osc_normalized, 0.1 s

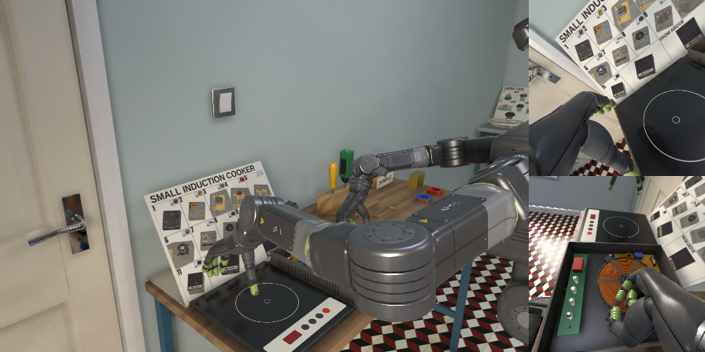R 419 29 81, -44 3 -90, 33 93 -13, 3, tips 17 34 106, 18 60 108, 6 44 74, -10 40 66, -21 39 59. L 454 471 134, 0 0 -100, -100 -1 0, 96, tips 15 12 123, 21 -106 124, 4 -106 125, -13 -107 122, -28 -104 102. Base. Camera -135 940 627, 69 -65 -32, -69 -72 -2

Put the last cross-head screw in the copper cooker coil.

[0.003, 0.003, -0.001, 0.029, -0.004, 0.104, 0.91, 0.000, 0.000, 0.000, 0.000, 0.000, 0.000, 0.000, 0.000, 0.000, 0.000, 0.000, 0.000, 0.000, 0.000, 0.000, 0.000, 0.000, 0.000, 0.000, 0.000, 0.000, -1.00, 0.000, 0.000, 0.000, 0.000, 0.000, 0.000, 0.000, 0.000, 0.000, 0.000, 0.000, 0.000, 0.000, 0.000, 0.000, 0.000, 0.000, 0.000]
